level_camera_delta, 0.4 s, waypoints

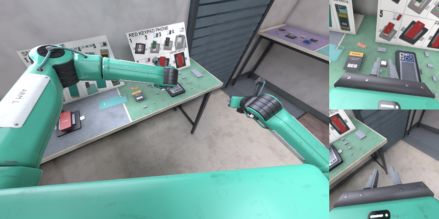R 351 447 408, 9 65 76, 99 -1 -11, 34. L -51 445 557, -34 64 69, 90 0 44, 20. Base. Camera 1384, 0 79 61, 100 0 0

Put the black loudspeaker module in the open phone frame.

R500499500500500500500 L610516513500490500498 B500500500
